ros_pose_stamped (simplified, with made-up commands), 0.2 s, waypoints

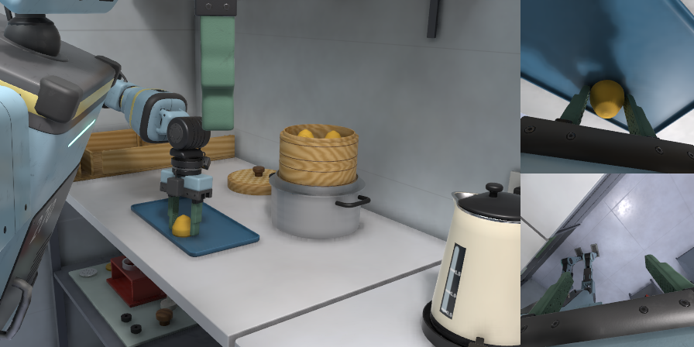R 342 -362 412, 0 0 -100, 0 -100 0, 110. L 280 368 20, -7 -8 -99, 77 -64 0, 52. Base. Camera 336 -792 477, 9 96 -28, 100 -9 2
right_pose: {position: {x: 0.3422, y: -0.3622, z: 0.4124}, orientation: {x: 1.000, y: 0.000, z: 0.001, w: 0.000}}
right_gripper: {position: 0.1100}
left_pose: {position: {x: 0.2801, y: 0.3681, z: 0.0204}, orientation: {x: 0.905, y: 0.423, z: -0.047, w: 0.022}}
left_gripper: {position: 0.0519}
base: {forward: 0.0000, left: 0.0000, turn_left: 0.000}

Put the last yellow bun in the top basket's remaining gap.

left_pose: {position: {x: 0.2799, y: 0.3681, z: 0.0204}, orientation: {x: 0.905, y: 0.423, z: -0.047, w: 0.022}}
left_gripper: {position: 0.0431}
